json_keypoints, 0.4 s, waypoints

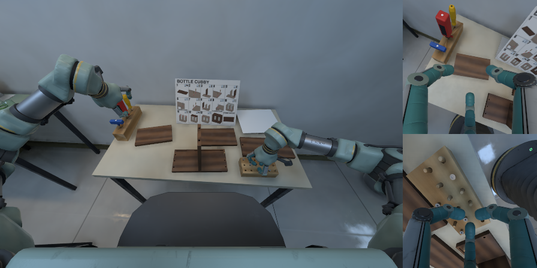R 418 -277 83, 0 0 -100, -47 88 0, 20, tips 0 -18 133, 16 9 132, -15 9 133. L 575 337 340, 60 10 -80, 65 -64 41, 64, tips 0 40 146, 35 -20 146, -35 -20 147. Base. Head 0 49. Camera 104 0 687, 66 0 -75, 0 -100 0
{"right": {"points": [417.6, -277.4, 203.0, 427.3, -294.8, 83.0, 408.4, -259.8, 83.0], "thumb": [0.0, -17.6, 132.8], "index": [15.7, 9.0, 132.2], "middle": [-15.4, 9.4, 132.8]}, "left": {"points": [503.1, 325.4, 435.6, 601.8, 310.1, 357.0, 547.6, 364.1, 323.0], "thumb": [0.0, 39.9, 146.4], "index": [34.7, -19.6, 146.4], "middle": [-34.5, -19.6, 146.6]}, "base": [0.0, 0.0, 0.000], "head": [0.001, 0.851]}

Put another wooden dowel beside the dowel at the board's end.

{"right": {"points": [412.3, -284.1, 165.6, 421.9, -301.6, 45.7, 403.0, -266.6, 45.6], "thumb": [0.0, -17.5, 132.8], "index": [15.7, 9.2, 132.1], "middle": [-15.2, 9.4, 132.9]}, "left": {"points": [503.2, 325.5, 435.5, 602.1, 310.0, 357.1, 547.6, 364.2, 322.8], "thumb": [0.0, 40.2, 146.4], "index": [35.0, -19.7, 146.5], "middle": [-34.8, -19.7, 146.7]}, "base": [0.1, 0.0, 0.000]}
